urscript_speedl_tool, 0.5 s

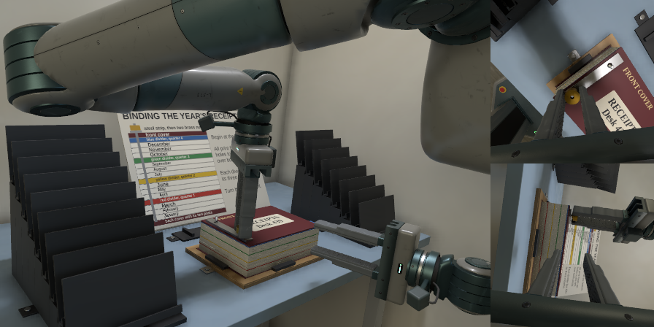R 169 290 736, -83 1 56, -1 -100 1, 40. L 24 289 751, 0 100 0, -23 0 97, 25. Base. Camera 383, 2 21 98, 100 -10 0

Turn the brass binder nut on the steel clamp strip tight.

speedl(in_tool([0.000, 0.000, 0.000, 0.00, 0.00, 0.00]), a=5) # right
rq_move(175) # right
speedl(in_tool([0.001, 0.000, 0.000, 0.00, -0.01, 0.92]), a=5) # left
rq_move(255) # left
set_base([0.000, 0.000, 0.000])
